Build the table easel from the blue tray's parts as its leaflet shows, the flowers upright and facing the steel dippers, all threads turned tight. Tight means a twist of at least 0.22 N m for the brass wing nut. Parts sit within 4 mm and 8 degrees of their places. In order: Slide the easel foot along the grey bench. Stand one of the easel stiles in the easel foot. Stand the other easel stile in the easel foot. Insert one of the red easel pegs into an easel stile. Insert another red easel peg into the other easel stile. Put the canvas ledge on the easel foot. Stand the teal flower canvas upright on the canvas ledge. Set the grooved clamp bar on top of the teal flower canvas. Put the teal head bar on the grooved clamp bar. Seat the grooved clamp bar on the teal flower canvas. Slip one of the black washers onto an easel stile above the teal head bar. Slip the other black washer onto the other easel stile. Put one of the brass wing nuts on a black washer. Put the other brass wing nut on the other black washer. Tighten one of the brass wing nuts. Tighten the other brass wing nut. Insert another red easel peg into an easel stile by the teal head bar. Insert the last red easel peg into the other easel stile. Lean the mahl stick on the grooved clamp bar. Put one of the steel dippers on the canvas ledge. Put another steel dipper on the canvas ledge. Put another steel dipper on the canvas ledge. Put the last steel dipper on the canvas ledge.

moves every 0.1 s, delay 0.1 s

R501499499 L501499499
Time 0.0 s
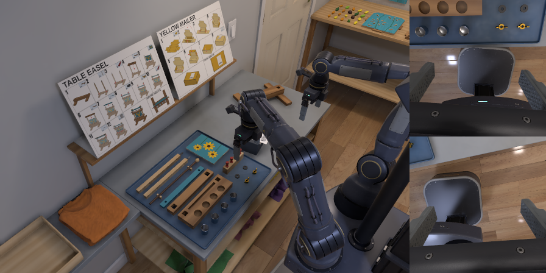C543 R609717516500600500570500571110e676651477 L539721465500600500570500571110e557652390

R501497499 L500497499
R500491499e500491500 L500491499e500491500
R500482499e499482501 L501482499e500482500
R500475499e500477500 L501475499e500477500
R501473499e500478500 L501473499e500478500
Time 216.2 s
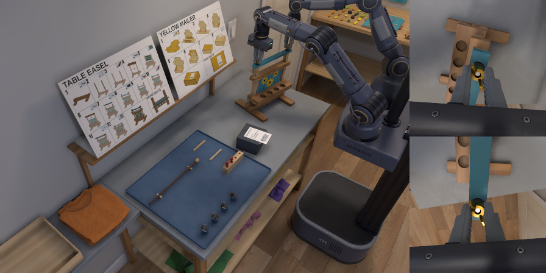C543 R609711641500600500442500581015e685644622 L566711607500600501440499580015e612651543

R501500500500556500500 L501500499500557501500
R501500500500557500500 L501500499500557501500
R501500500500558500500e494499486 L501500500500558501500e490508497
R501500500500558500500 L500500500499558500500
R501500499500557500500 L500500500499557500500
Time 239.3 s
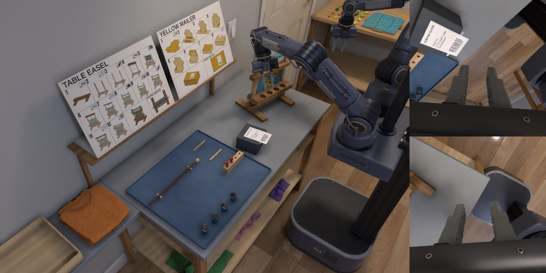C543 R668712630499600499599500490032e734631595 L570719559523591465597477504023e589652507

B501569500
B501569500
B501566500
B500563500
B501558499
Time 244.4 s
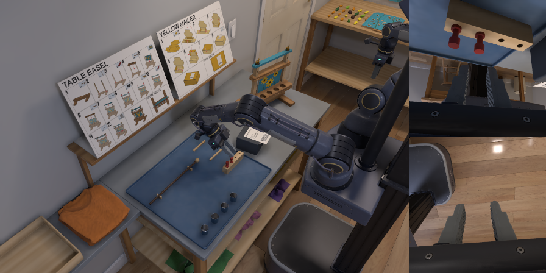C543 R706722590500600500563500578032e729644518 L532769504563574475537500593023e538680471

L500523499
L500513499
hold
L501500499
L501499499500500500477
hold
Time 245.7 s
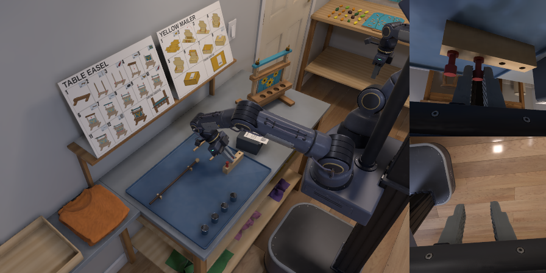C543 R706722590500600500563500578032e729644518 L532776504563574475537500593013e537685472

L500478499
L501473500500500501500
L502475502501501502500
L506479508503502504500
L512482516505503507500
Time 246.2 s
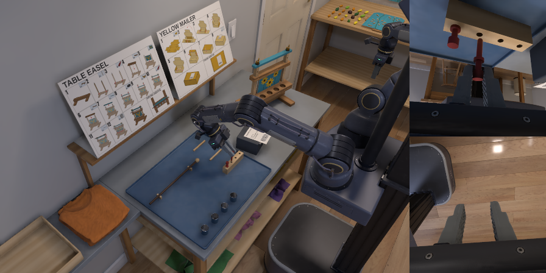C543 R706722590500600500563500578032e729644518 L533764506560576476538499593013e540675470

L520481526507503511500
L526477535508504513500
L530475539509504513500
L531477540509504513500
L530478540509504513500e521475506
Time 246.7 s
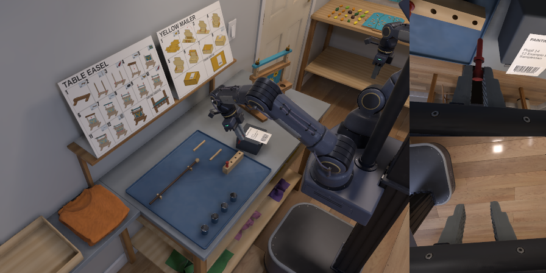C543 R706722590500600500563500578032e729643518 L546753523541590485545495589013e551659472

L531479540509504513500
L531479541509504512500
L531481541509503512500
L531482541509503513500
L532483540509504513500
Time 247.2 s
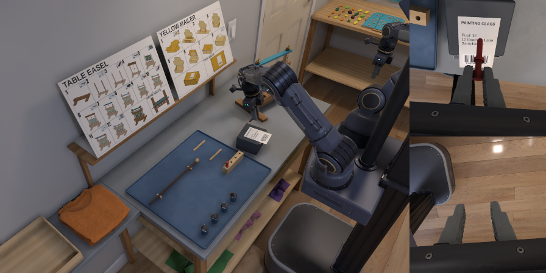C543 R706722590500600500563500578032e729643518 L562743545518598498552493585013e563648478

L532483541509504513500
L532484543510504513500
L531485543510504513500
L532486544510504513500
L532487544510504513500e529498524
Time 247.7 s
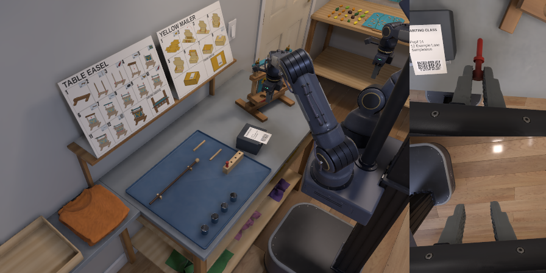C543 R706722590500600500563500578032e729643518 L579735568495599514560492580013e578644489

L532489544510504514500e531500525
L532489545510504514500
L531490544510504513500
L531491545510505513500
L531492546511505513500
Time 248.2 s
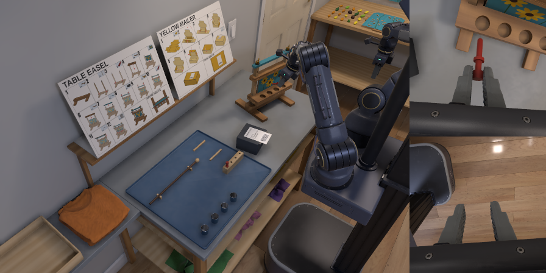C543 R706722590500600500563500578032e729643518 L596730591474591532568494574013e596645502

L531493547511505513500
L530494547510505513500
L530496547510505513500
L528496546510505512500
L524497541509504511500
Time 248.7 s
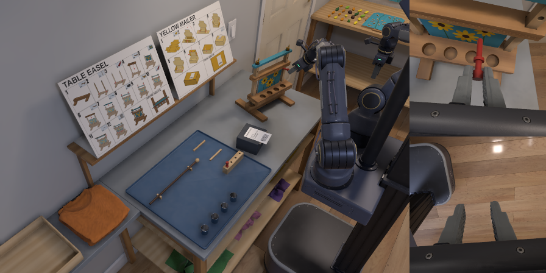C543 R706722590500600500563500578032e729643518 L613728616459576550575497566013e617656516

L517498533508504509500
L511499525506503507500
L506498518505502505500
L502499509503501503500
hold
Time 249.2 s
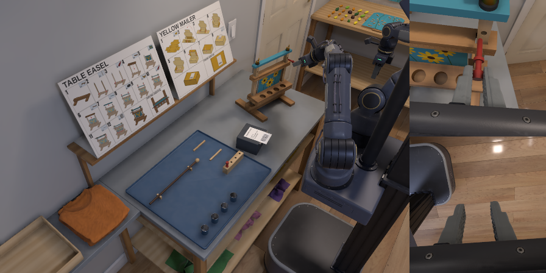C543 R706722590500600500563500578032e729643518 L619727629453566559578500563013e626666522

hold
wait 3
L498499498
hold
hold
hold
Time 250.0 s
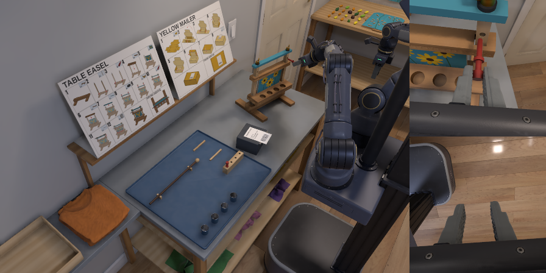C543 R706722590500600500563500578032e729643518 L618727629453566559578500563013e626666522

L498499503500501500508
L496499506499502500500
L494499507
L494499506
L494499507500500500508
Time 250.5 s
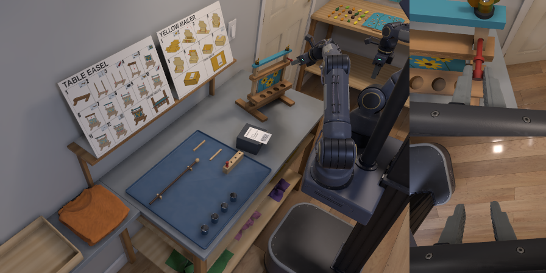C543 R706722590500600500563500578032e729643518 L616727632454566559579500561013e624669523

L493499507
L493499507
L493499507
L493498507501500500500
L494499507
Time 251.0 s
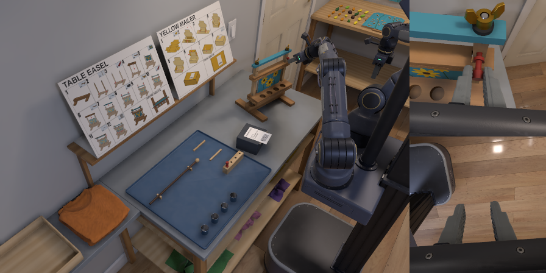C543 R706722590500600500563500578032e729643518 L613727636454567559579501562013e623674526

L496499504
hold
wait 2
L500499499500500500514
hold
hold
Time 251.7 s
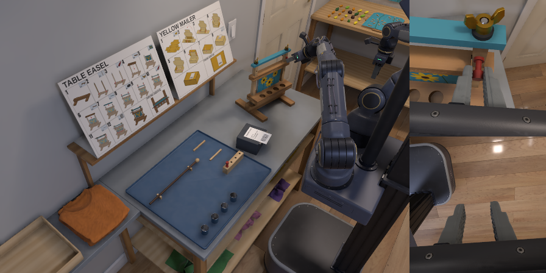C543 R706722590500600500563500578032e729643518 L612727638454566559579500562013e623676527

hold
hold
hold
L503494494
L509486486
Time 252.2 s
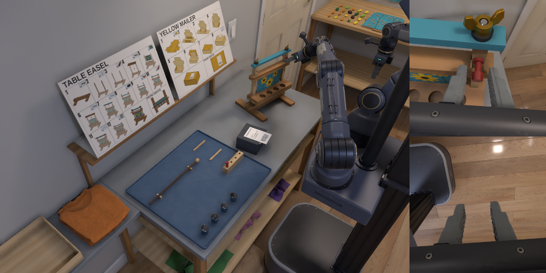C543 R706722590500600500563500578032e729643518 L612726637454566559579500562027e623675527

L511482481499500498496
L506487480497499496500e492480490
L494495473494498492500e481478488
L482501461491496489500e471470481
L475504451490496487500e464466476
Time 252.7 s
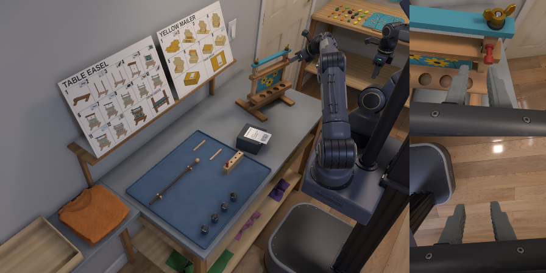C543 R706722590500600500563500578032e729643518 L612722624459575552577497564023e616661519

L471507448490496487500e460469473
L469510448490496487500
L468511448490495487500
L468513450490495487500
L467514450489496487500
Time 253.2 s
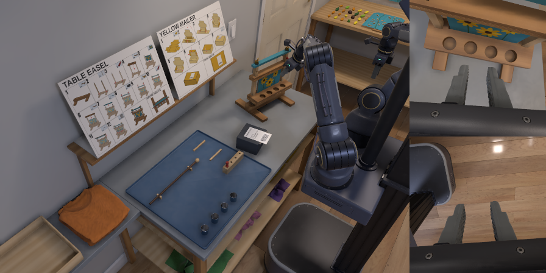C543 R706722590500600500563500578032e729643518 L596727598475590536571492570023e596648505

L467516450489496486500
L467517451489495486500
L468518453489495487500
L467519452489495487500
L467518452489495487500e464508477
